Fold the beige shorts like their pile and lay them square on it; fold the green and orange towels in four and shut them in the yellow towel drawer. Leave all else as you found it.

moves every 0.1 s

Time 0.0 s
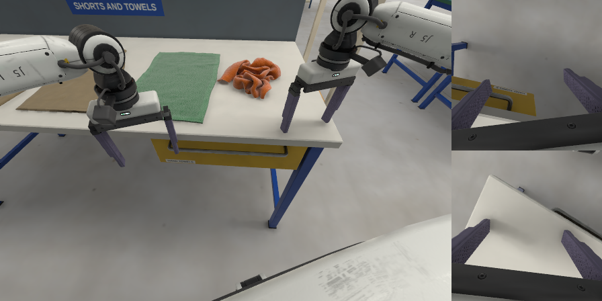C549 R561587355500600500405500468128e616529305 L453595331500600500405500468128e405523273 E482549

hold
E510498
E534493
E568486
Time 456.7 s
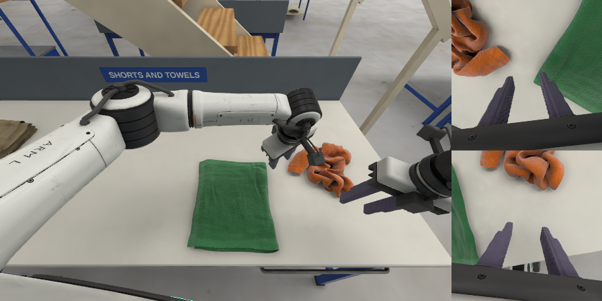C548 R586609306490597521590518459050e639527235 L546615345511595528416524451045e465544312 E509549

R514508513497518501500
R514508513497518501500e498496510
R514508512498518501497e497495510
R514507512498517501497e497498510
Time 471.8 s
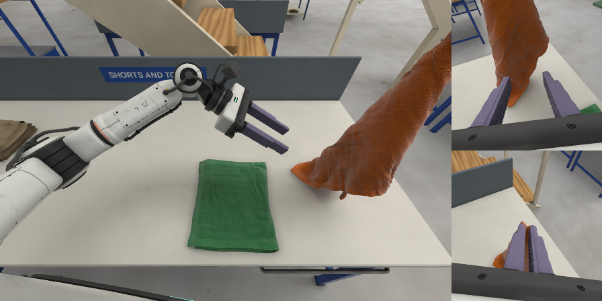C548 R589518329543566562581502442007e621488246 L541580334587546482479502402057e424567305 E509549

R496467498508491495500e504496484 L498488496497493487500
R497469497507492496500e505499485 L499488496497493488500
R498472496507492496500 L499489496498494488503
R497473496507492496500 L498489496498494489500
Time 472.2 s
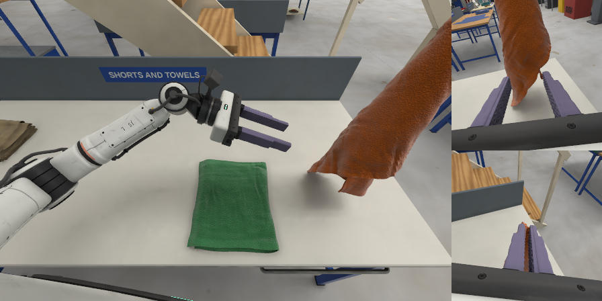C548 R588506328539557572587502451007e622487240 L540575332594531489488502401057e417574298 E509549

R498474496506493496500 L498490496498494490500
R498475497506493496500 L499490496499495490500
R498476497506493496500 L499491496499495491500
R498478497506494496500 L498491496498495491500
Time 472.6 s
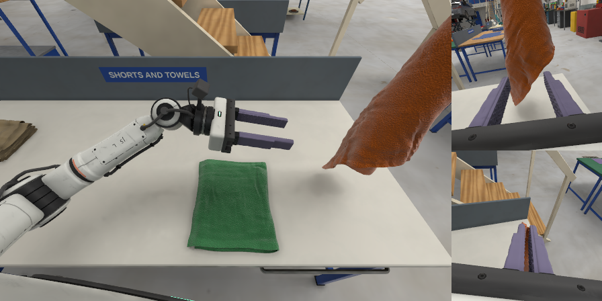C548 R587494326533547582593500462007e625489235 L540570330599515498498501400060e413580292 E509549

R498480497505495497500e505506498 L498492496498496492500
R499487498503496498500e504506501 L499495498499498495500
L500498500500499498500
R500500500
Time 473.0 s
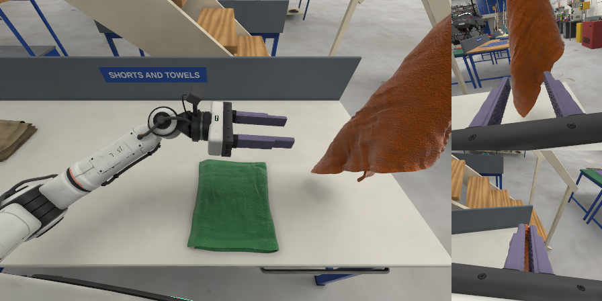C548 R587490326531543585594499466007e626491235 L539569330600509501501500400060e412583288 E509549

hold
hold
hold
hold
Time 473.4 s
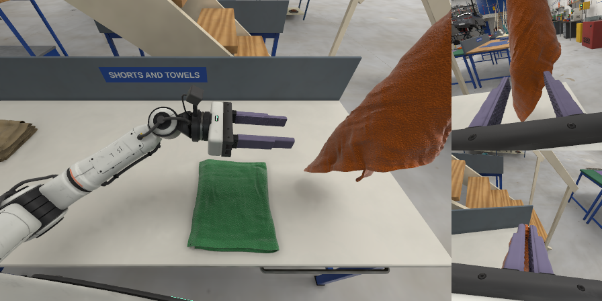C548 R587490326531543585594499466007e626491235 L539569330600509501501500400060e412583288 E509549

L501501499
hold
hold
hold
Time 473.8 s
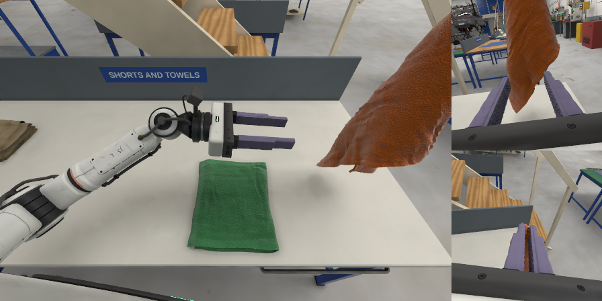C548 R587490326531543585594499466007e626491235 L539569329600509501501500400060e412583288 E509549

hold
hold
hold
hold
